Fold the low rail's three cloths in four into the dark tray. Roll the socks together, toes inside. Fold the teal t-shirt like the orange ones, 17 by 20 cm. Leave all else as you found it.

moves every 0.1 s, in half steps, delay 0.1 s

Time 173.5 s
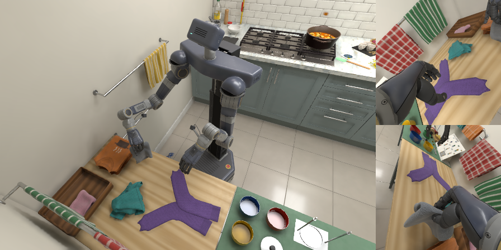C549 R411742418498599487549489414005t513526624i523546624m505548626r488547622l472588610e427726508 L485728377486599489577517562047t515484625i521422625m504422625r487422622l473420609e543745430

R479486517492532500500t504523493
R479486517492532498500
R479488517492532498500
R479488517494532500500
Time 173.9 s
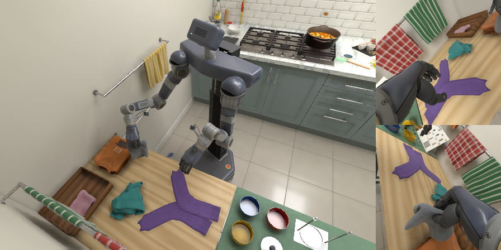C549 R406739421495598481527483405005t512527624i523546624m503548626r488547622l472588610e432731513 L485728377486599489577517562047t515484625i521422625m504422625r487422622l473420609e543745430

R479486517494532500500
R479486517492532500500
R479488517492532498500e517512515
R481488516492530498500
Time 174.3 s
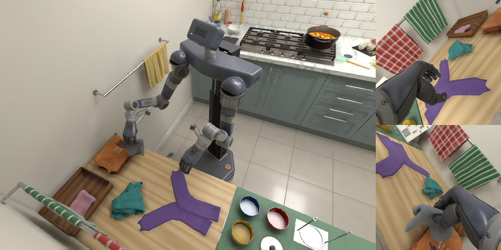C549 R401736425490597477502477403005t511527624i523546624m503548626r488547622l472588610e437735516 L485728377486599489577517562047t515484625i521422625m504422625r487422622l473420609e543745430

R479488517492530500500
R479488517492532500500
R480486515494532499500
R480486515494532499500
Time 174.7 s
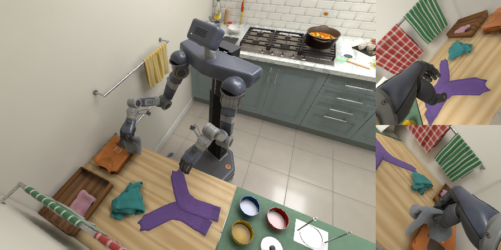C549 R396734428486595474479471407005t511527624i523545624m503548626r488547622l472588610e441737518 L485728377486599489577517562047t515484625i521422625m504422625r487422622l473420609e543745430

R481488518492532500500
R481488518492532500500
R480486515492532500500
R480486515492532500500
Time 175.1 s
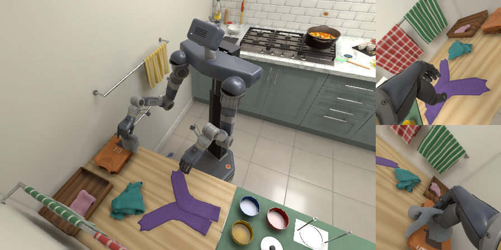C549 R391731432480594473456467416005t510527624i522545624m503548626r488547622l472588610e445739518 L485728377486599489577517562047t515484625i521422625m504422625r487422622l473420609e543745430

R480488515492532498500
R482488514494530499500
R489492510496518501500
R497496505
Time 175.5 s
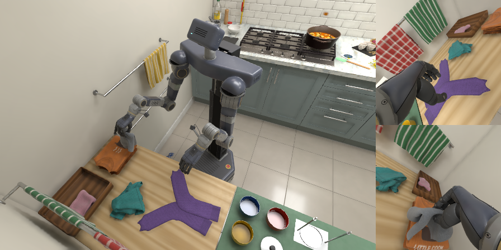C549 R385729435474593473437463431005t510527624i522545624m503548626r488547622l472588610e448740517 L485728377486599489577517562047t515484625i521422625m504422625r487422622l473420609e543745430

Rt507522494
hold
hold
hold
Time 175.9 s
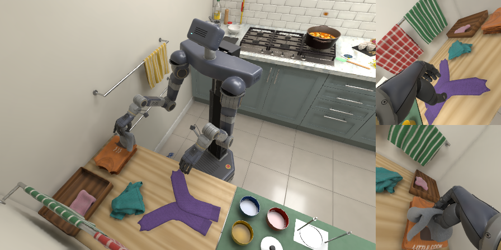C549 R385728435473592473436462433004t510527624i522545624m503548626r488547622l472588610e448740517 L485728377486599489577517562047t515484625i521422625m504422625r487422622l473420609e543745430

hold
Rt507522494
hold
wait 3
B504500503
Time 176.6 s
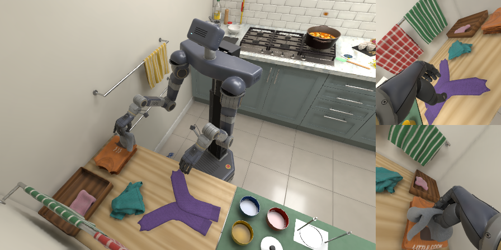C549 R385728435473592473436462433004t510527624i523545624m503548626r488547622l472588610e448740517 L485728377486599489577517562047t515484625i521422625m504422625r487422622l473420609e543745430

B512499508
B521498514
B530497520
B537497525
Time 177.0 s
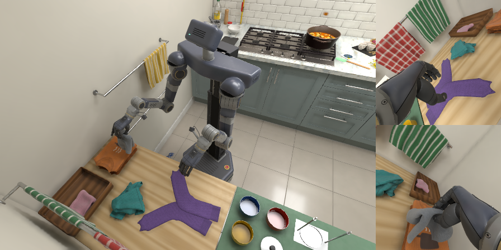C549 R382728427474592472438462431004t510527624i523545624m503548626r488547622l472588610e444740512 L484728373487598489575518564047t515484625i521422625m504422625r487422622l473420609e540745428

B544497529
B549497533
B553496536
B555496537
